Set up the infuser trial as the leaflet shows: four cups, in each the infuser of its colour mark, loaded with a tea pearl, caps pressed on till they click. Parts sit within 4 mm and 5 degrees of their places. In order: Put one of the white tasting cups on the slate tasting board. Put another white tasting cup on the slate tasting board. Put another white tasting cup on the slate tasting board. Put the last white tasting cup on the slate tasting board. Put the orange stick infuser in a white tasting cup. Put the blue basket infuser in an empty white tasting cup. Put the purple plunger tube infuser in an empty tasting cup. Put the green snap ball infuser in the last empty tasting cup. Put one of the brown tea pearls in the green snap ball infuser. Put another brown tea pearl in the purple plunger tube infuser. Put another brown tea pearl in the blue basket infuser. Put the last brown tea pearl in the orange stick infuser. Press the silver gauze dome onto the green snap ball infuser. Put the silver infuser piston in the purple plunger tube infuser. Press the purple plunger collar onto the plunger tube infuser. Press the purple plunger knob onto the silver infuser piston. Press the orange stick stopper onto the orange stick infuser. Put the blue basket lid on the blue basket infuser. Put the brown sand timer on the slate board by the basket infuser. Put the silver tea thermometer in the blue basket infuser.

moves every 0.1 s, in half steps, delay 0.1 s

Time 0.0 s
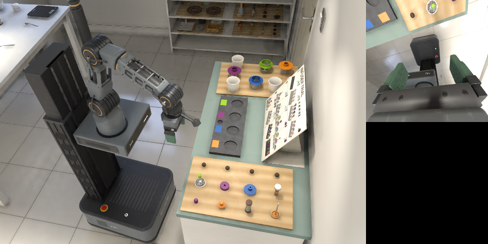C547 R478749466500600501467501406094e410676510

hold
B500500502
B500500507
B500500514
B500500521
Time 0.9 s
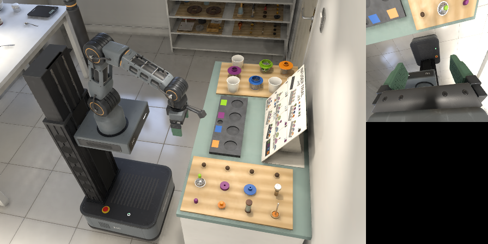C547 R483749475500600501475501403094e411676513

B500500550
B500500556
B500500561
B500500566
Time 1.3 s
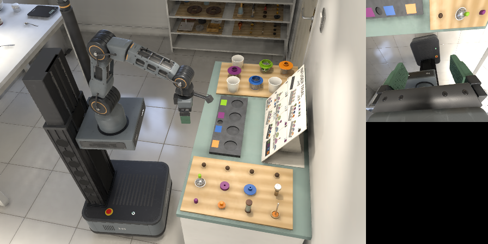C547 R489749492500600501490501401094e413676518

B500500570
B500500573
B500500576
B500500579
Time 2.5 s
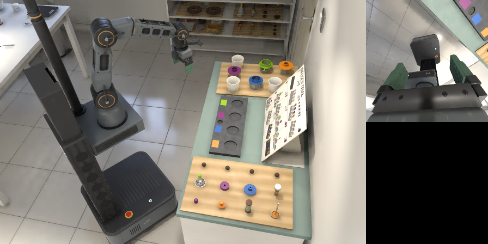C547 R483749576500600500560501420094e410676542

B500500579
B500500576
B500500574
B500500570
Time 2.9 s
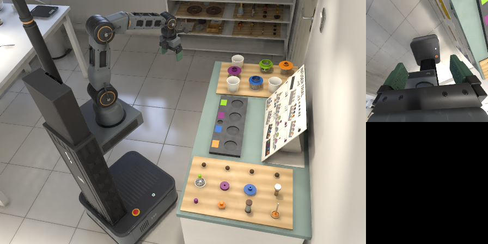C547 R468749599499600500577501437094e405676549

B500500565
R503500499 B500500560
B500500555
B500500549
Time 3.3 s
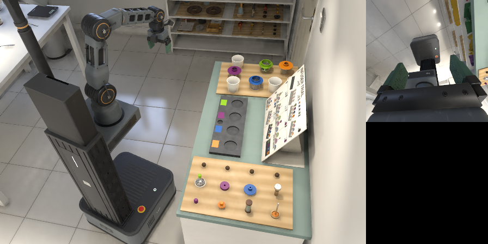C547 R453749615499600500588501453094e400676553

B500500544
B500500538
B500500533
B500500526
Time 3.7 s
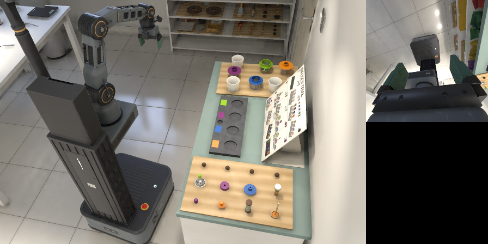C547 R441749623499600500594501465094e396676556

R501500498 B500500519
B500500512
B500500506
B503500502
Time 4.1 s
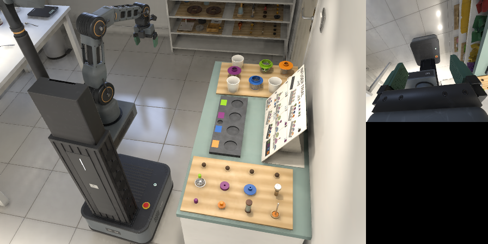C547 R436749626499600500595501469094e394676557

B511500500
B521500499
B530500499
B538500500
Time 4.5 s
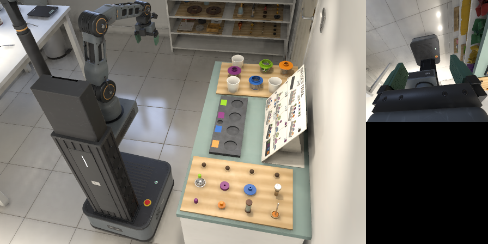C547 R437749632499600500595501470094e395676561

R502500501 B546500500
B554500500
B559500500
B564500500
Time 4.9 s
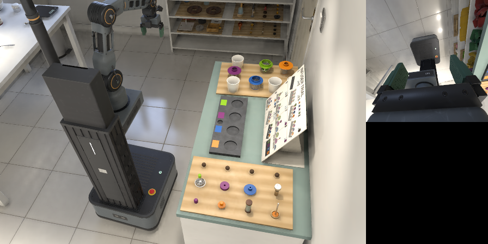C547 R444749653499600500595501470094e401676580

B567500500
B568500501
B567500501
B566500501
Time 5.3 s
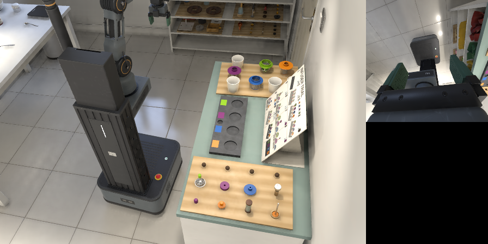C547 R453749681499600500595501470094e410676608

B563500500
B559500500
B553500500
B546500500
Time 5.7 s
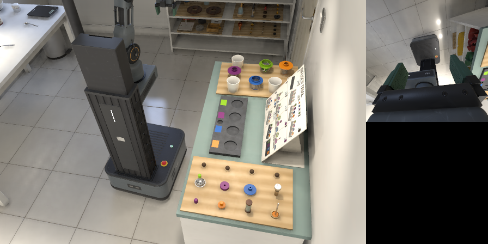C547 R460749704499600500595501470094e418676634

B538500500
B529500500
B519500500
B510500500
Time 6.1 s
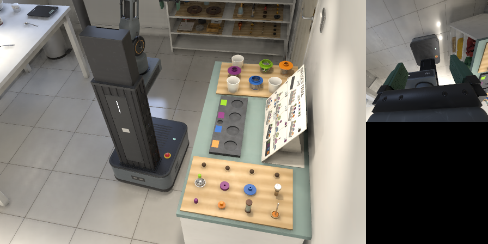C547 R465749722499600500595501470094e423676651

B503500499
B501500493
B501500485
B502500477
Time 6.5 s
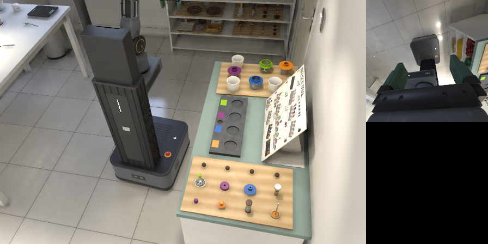C547 R466749722499600500595501469094e424676653

B503500471
B505500465
B506500458
R503500499 B506500451
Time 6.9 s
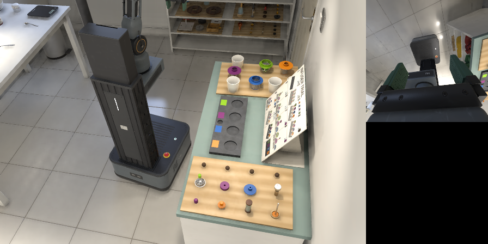C547 R476749718499600500592501460094e427676653

B507500446
B508500441
B508499436
B509499432
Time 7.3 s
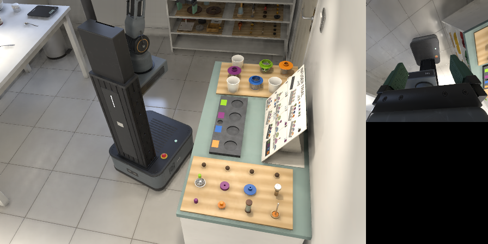C547 R493749708499600500584501445094e433676653

B509499428
B510499425
B510499422
B511499419
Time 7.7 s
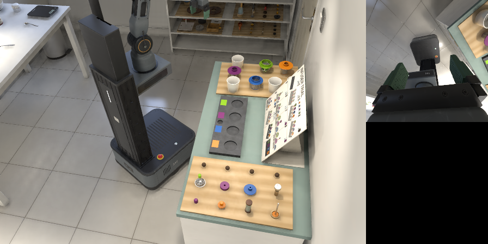C547 R509749694500600500571501430094e441676651

B511499418
B511499417
B511499417
R501500498 B511499417
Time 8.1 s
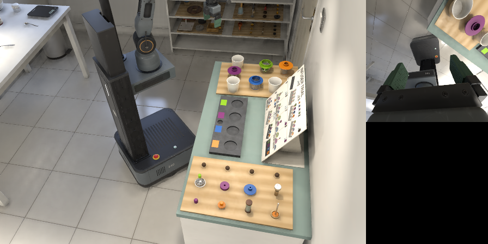C547 R526749671500600501552501414094e449676646

B510499418
B510499418
B510499421
B510499424
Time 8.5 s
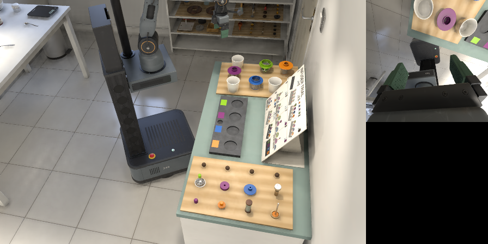C547 R537749641500600501526501403094e456676640

B510499428
B509499432
B508499435
R499500502 B508499440
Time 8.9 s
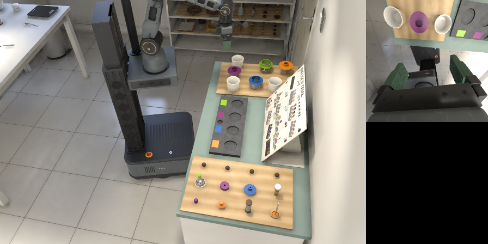C547 R540749616500600501504501400094e460676633

B508499445
B506499451
B505499457
B505499464
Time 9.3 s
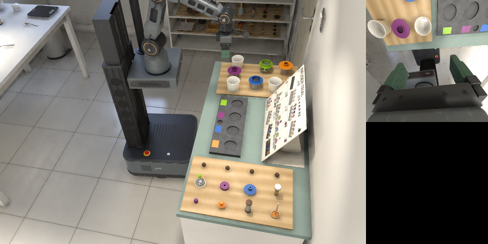C547 R539749598500600501488501401094e463676627

B504499470
B503499477
R499498502 B502499484
B501500491
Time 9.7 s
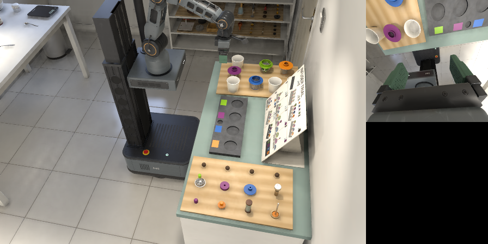C547 R537749589500600501479501402094e464676624

hold
hold
hold
hold
B508500500
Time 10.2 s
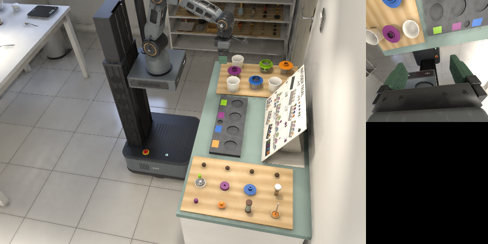C547 R537749588500600501478501402094e464676623

B522500500
B535500502
B540500505
B536500505
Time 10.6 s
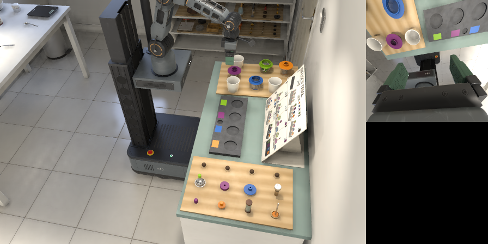C547 R547749585500600501478501403094e472676621

B522500504
hold
hold
hold
